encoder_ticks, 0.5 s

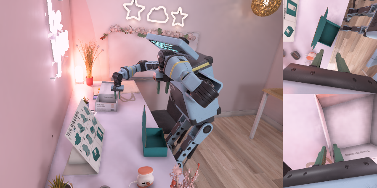R joints 87 62 -77 95 77 -81 -45, 493 -392 83, 1 0 -100, 98 -21 1, 24. L joints 138 60 -77 130 124 -108 -13, 312 253 410, 0 0 -100, -100 -1 0, 40. Torso joints 443. Base. Camera 700 1215 839, -24 -88 -40, -97 24 5
3033,2748,1172,3124,2922,1127,1535,24,3623,2735,1172,3522,3462,822,1897,40,443,0,0,2048

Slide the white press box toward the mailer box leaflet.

3019,2741,1169,3113,2913,1143,1534,24,3624,2735,1172,3522,3462,822,1897,40,443,0,0,2048
